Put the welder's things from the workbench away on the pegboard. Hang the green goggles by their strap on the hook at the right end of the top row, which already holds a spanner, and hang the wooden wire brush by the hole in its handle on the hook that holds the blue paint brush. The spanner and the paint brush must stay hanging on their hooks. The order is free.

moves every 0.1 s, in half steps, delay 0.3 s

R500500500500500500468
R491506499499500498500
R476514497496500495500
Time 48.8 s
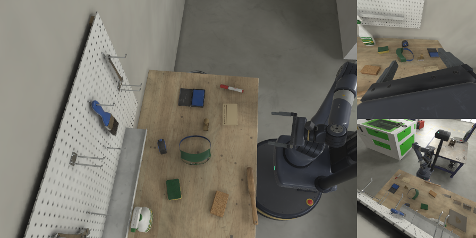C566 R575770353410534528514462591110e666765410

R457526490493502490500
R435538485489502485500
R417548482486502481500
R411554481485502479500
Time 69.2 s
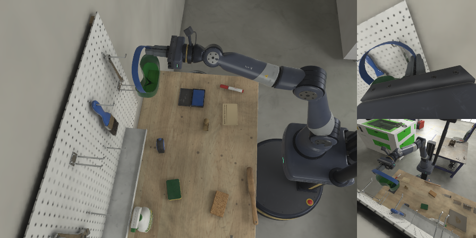C566 R458696402401497513513507599003e596709368

hold
hold
hold
R504498499
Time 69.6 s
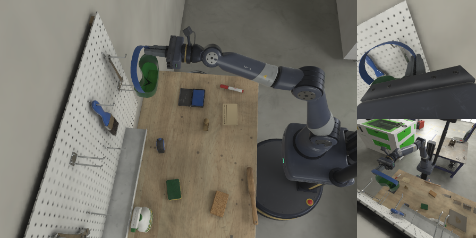C566 R457696402401497513513507599003e595709369

R504496499
R504496499
hold
hold
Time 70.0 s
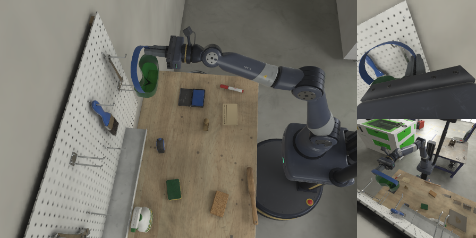C566 R458696402401497513513507599003e595709369

R495496510496500501500
R482494522494500502500
R465494528493498504500
R451496525491498505500
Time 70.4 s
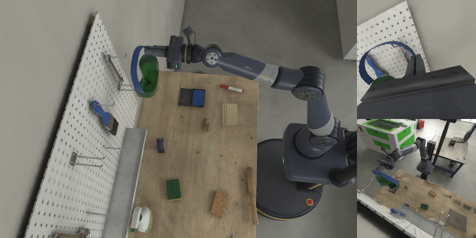C566 R457696402401497513513508599003e595709368

R447502518493500504500
R451512511
R468518506499500502500
R489522504
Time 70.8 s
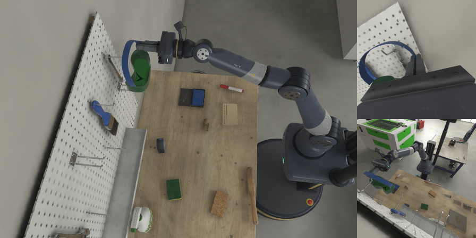C566 R450695407401496512512513598003e586716372

R502518501
R504516501
R502510501
hold
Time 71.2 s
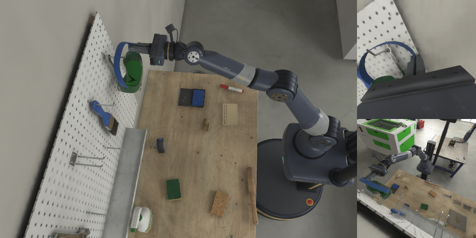C566 R442700409401494513512514598003e578723375

hold
hold
R502500499500500500527
hold
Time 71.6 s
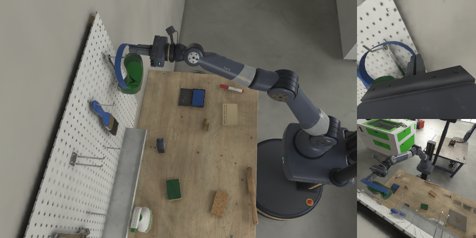C566 R442702409401494513512514598003e579722375

hold
R504498501
hold
hold
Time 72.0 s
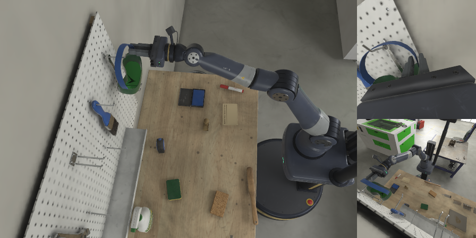C566 R442702409401495513512514598020e578722375

hold
hold
hold
hold
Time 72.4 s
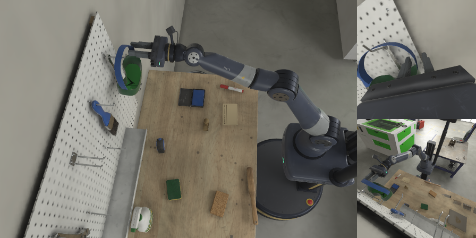C566 R442702409401495513512514598030e579722374

hold
R518498499500500500532
R536500495
R567500492502496499500
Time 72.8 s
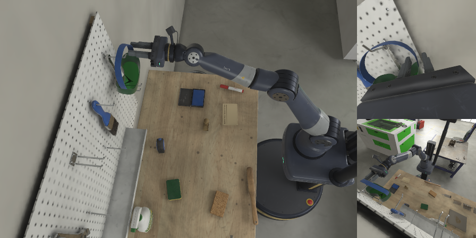C566 R442702409401495513512514598030e579722375

R588506487505492494500
R601510481510484491500
R602520473513476488500
R597532462513474488500
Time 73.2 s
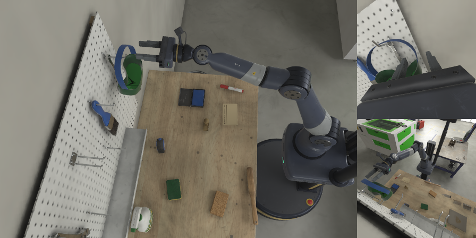C566 R450703408401495511511514599052e587715373

R590540451513474488500
R580550442515474487500
R572558436514472485500
R564566430514472485500
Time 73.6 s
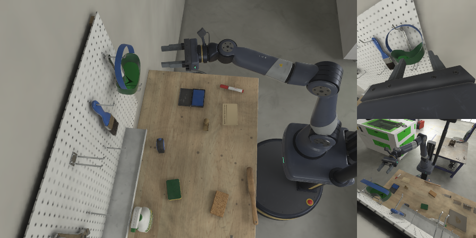C566 R473708400400502495495504600062e606704369

R560568429514472485500
R559568427515472487500
R561570427515472487500
R560570429514474485500
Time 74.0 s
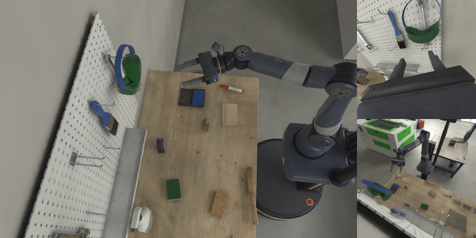C566 R488720386404513477476495597062e619700364

R560568429514474485500
R562570429514472485500
R560568431513472488500
R560568431513472488500
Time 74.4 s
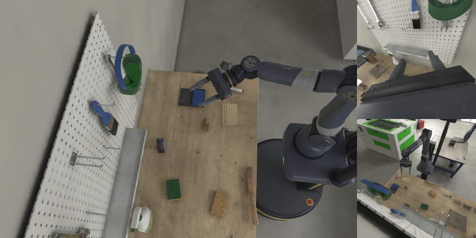C566 R501735370411525461457488590062e626699361

R560568431515472487500
R562568431514474485500
R563568433514474485500
R563568433515474487500
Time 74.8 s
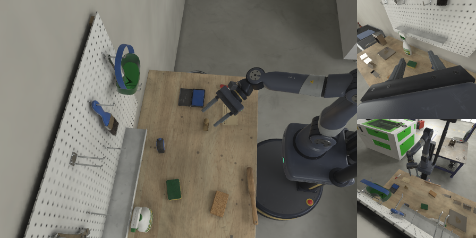C566 R514750355423537447439484578062e631698358

R562564435513474488500
R564566434513472488500
R562566435513474488500
R562566435515474487500
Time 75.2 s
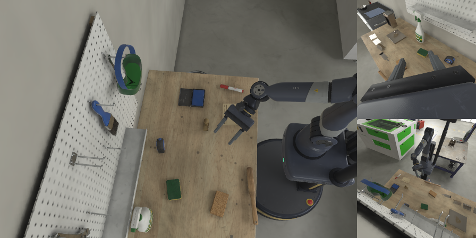C566 R525763342437548440426483565062e635698356

R564566434515474487500
R562566437513474488500
R562568437513474488500
R559568440513474488500
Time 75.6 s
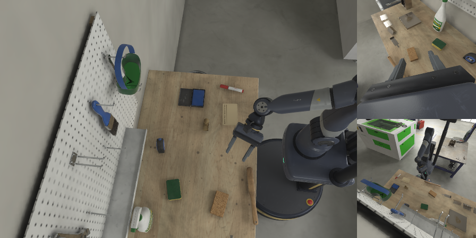C566 R540780325456562434412485545062e636698356

R560570442513474488500
R558576444513474488500
R552582451514474490500
R539586465514476490500
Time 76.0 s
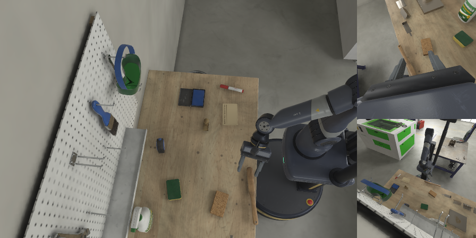C566 R552793312473570434405490528062e632698355

R529588479513476488500
R516568491508484491500
R506544500503492497500
R503520503
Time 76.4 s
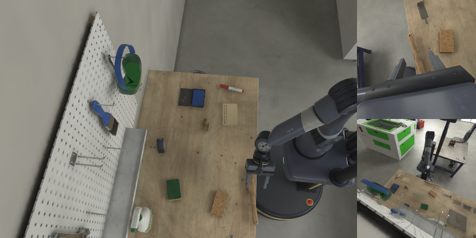C566 R563811302492578439400496509062e619700351

hold
hold
hold
hold
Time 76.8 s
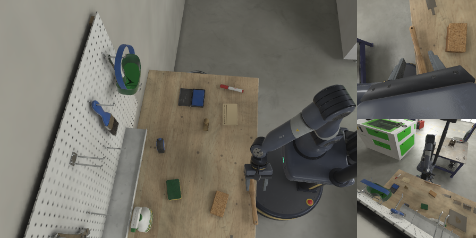C566 R564822300500581441400500501062e608703347

hold
R499500502
hold
hold
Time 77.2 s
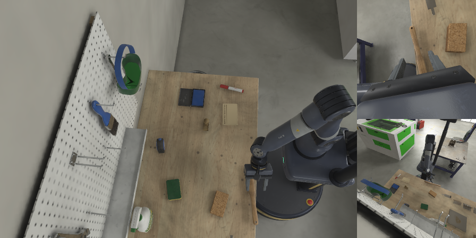C566 R564822300499581441400500501062e608703347

hold
R501516502502500499500
R500534500506500500500
R501554498506500500500
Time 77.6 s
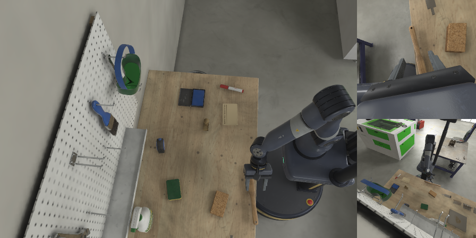C566 R564822300499581441400500501062e608703347

R501568498506502500500
R502566499
R500556500502500499500
R501542502
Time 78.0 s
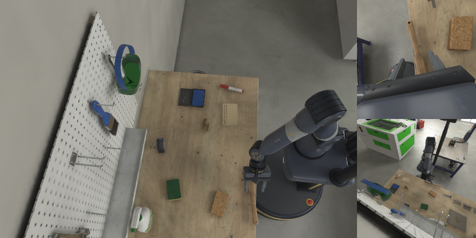C566 R564831300500583444400500501062e602706344

R501530502
R502516501
hold
hold
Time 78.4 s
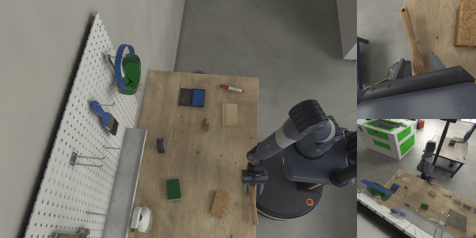C566 R564841300500584446400501501062e590713340

hold
R501500502500500500460
R501500502500500500460
R501498502500500500460
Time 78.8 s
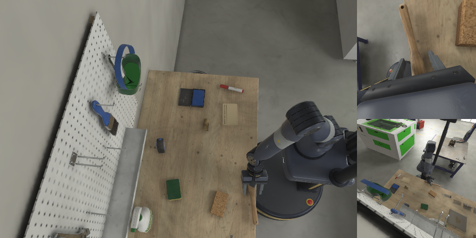C566 R564843300500584446400501502062e588714339

R501498502501500502460
R502498501501500502460
R502498501500500500465
hold
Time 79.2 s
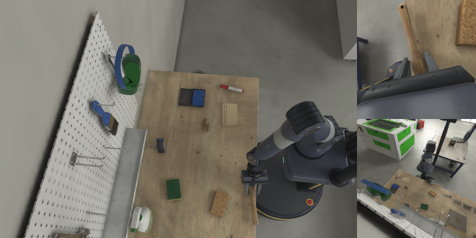C566 R564844300500584446400501502044e588714339

hold
hold
hold
R501482502
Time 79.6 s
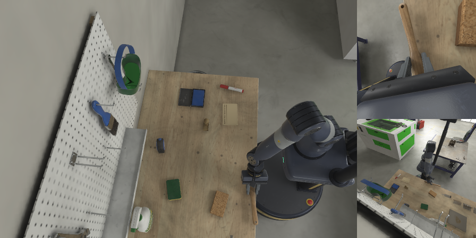C566 R564843300499584446400500502029e589714339

R501462502
R501432502
R498410501499502502500
R488406502495506512500
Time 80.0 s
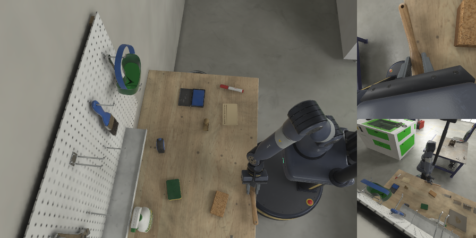C566 R564841300499584446400500502029e590713339

R477414499494512523500
R468424499492518530500
R465424500491518532500
R459422502491520532500
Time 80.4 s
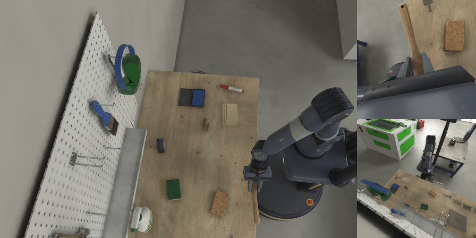C566 R562823300492583445400494505029e607704345

R458422505491520532500
R456418507491522532500
R453416510490524530500
R450412513490524530500
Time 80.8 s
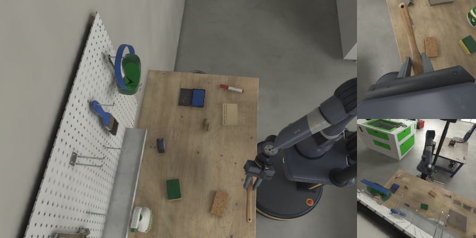C566 R554807300465575443406472520029e624699350

R446412516492526528500
R443410520491528526500
R442410522491528524500
R441408525490530522500
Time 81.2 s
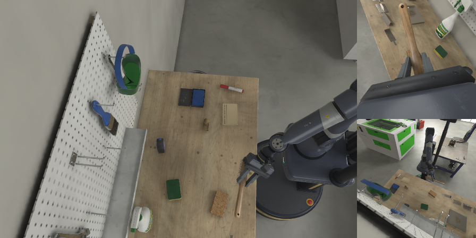C566 R543789302440561448420454538029e636698355

R440406529489532520500
R440406531487532519500
R440402531486532517500
R441402533488534514500
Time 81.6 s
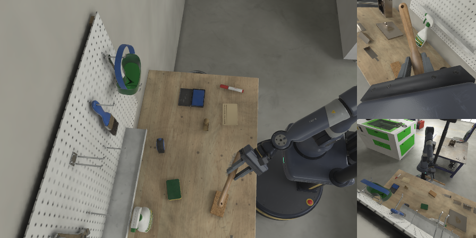C566 R530770307421546460439445557029e642698357

R444402534486534510500
R446404535483532507500
R446402535483532507500
R448404535483532505500
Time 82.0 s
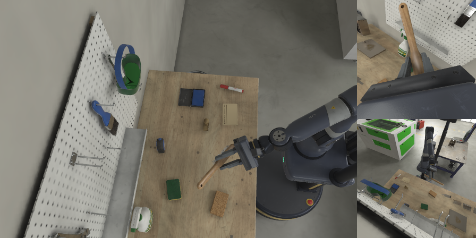C566 R517749314408533477462446575029e643698358

R448404535480532502500
R448406535477530501500
R450406534475528499500
R449410532474526498500
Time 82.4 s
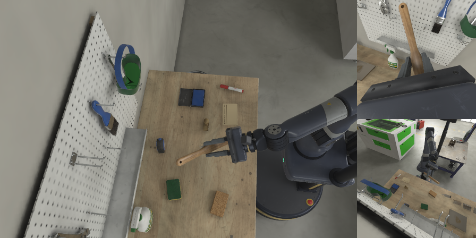C566 R505728322404528496484455588029e639698356

R447412531474524498500
R440414529472520496500
R434418524472516496500
R427432520472512496500
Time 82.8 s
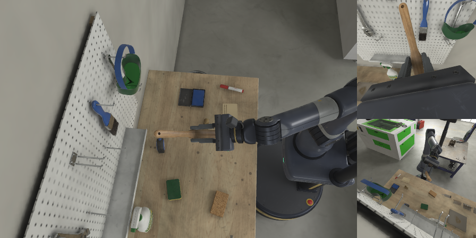C566 R494709329405530510502473596029e630698352

R424446517474508498500
R435464514481504500500
R457480509
R483488505497500503500
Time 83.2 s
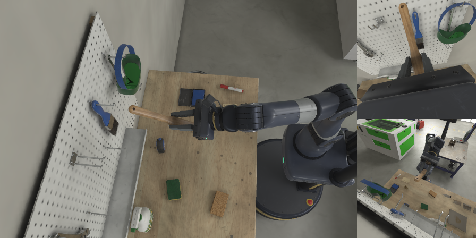C566 R479693333408537513512494599029e611702347

R497492503
hold
hold
hold
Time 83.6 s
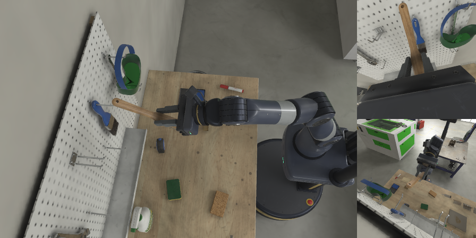C566 R470690335408538512513500599029e596709345

hold
hold
R505496503
hold
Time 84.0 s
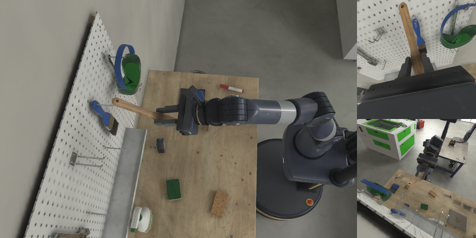C566 R470690335408538512513501599029e595709345

R505496503
hold
hold
R499508509
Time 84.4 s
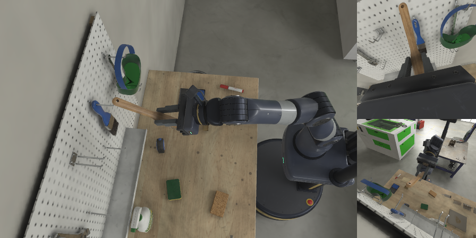C566 R470689335408538512513501599029e596709345

R494518514
R490526522
R487532525
R488530521500502500500
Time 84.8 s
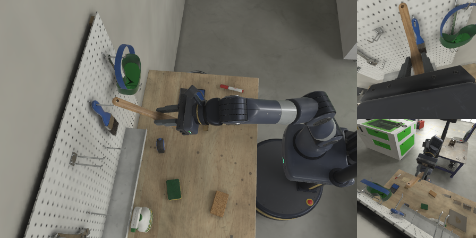C566 R470691336408538512513500599029e596709345

R490524514
R494518508
R497512505
hold
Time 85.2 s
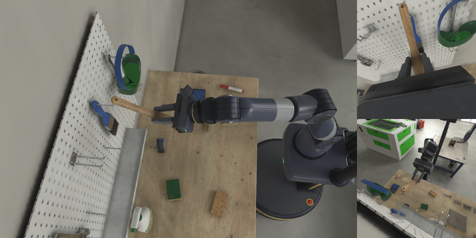C566 R466698340408538513514501599029e597708347

hold
hold
hold
hold
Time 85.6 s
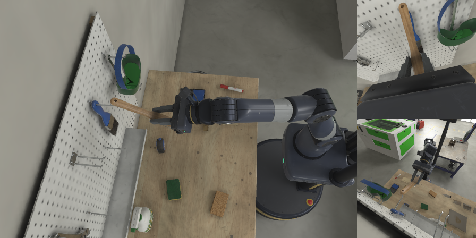C566 R465700340408538513514501599029e597708347

R501504502
R497508503
R495510504
R497512503
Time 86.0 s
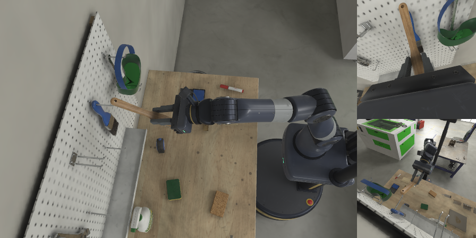C566 R465700340408538513514501599029e597708347

R497514503
R497512503
R496510501
R499510502
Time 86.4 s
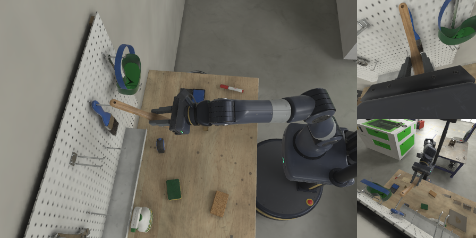C566 R464703340408538513514500599029e596708347

R501506502
hold
hold
R499502502501500504500
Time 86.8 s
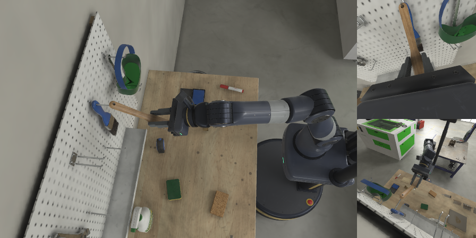C566 R463706340408538513514501599029e596708347

R495506504501500510500
R491510505500500515500
R489512505501500516500
R485512505503500518500
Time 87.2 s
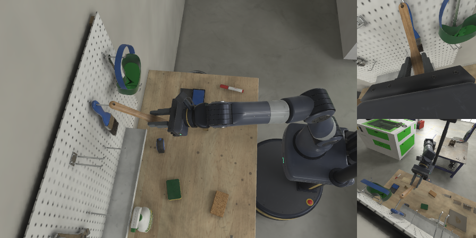C566 R462706340408537513514500599029e596708347

R485512505503500518500
R485510505501500518500
R485510505501500518500
R483508505501500518500
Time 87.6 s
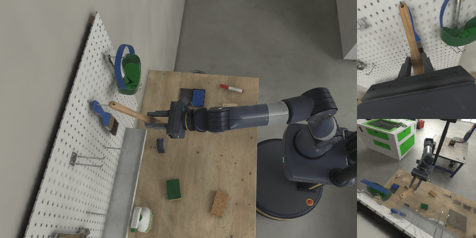C566 R459710341404524514514500599029e597708348

R483506505501500518500
R483504505501500518500
R483504505501498518500
R483502505501500518500
